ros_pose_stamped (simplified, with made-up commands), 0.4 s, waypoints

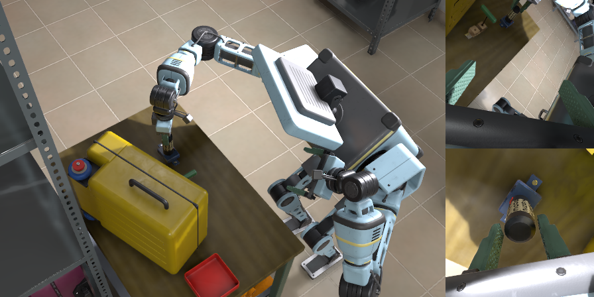R 531 -357 115, -1 1 -100, 60 80 0, 46. L 342 116 376, 20 -81 -55, -77 -47 42, 110. Base. Camera 1002 673 1630, -33 -48 -82, -85 53 4
right_pose: {position: {x: 0.5306, y: -0.3568, z: 0.1147}, orientation: {x: -0.314, y: -0.949, z: -0.004, w: 0.004}}
right_gripper: {position: 0.0460}
left_pose: {position: {x: 0.3422, y: 0.1160, z: 0.3760}, orientation: {x: 0.810, y: -0.342, z: 0.285, w: 0.381}}
left_gripper: {position: 0.1100}
base: {forward: 0.0000, left: 0.0000, turn_left: 0.000}

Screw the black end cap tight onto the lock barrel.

right_pose: {position: {x: 0.5307, y: -0.3565, z: 0.1141}, orientation: {x: -0.430, y: -0.903, z: -0.005, w: 0.009}}
right_gripper: {position: 0.0340}
left_pose: {position: {x: 0.3422, y: 0.1158, z: 0.3762}, orientation: {x: 0.810, y: -0.342, z: 0.285, w: 0.381}}
